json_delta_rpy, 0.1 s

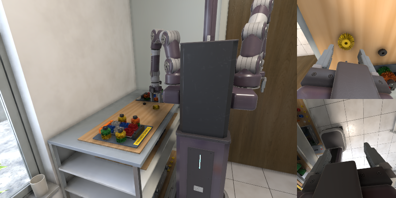R 306 -277 191, 0 0 -100, 0 -100 0, 94. L 260 390 79, 0 0 -100, 31 95 0, 70. Base. Camera -877 -32 494, 87 38 -31, 38 -92 -5

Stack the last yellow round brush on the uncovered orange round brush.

{"right": {"position": {"x": 0.3, "y": 0.2, "z": 0.0}}, "left": {"position": {"x": -0.7, "y": -0.5, "z": -0.9}, "rotation": {"roll": 0.0, "pitch": 0.0, "yaw": -0.3}}}
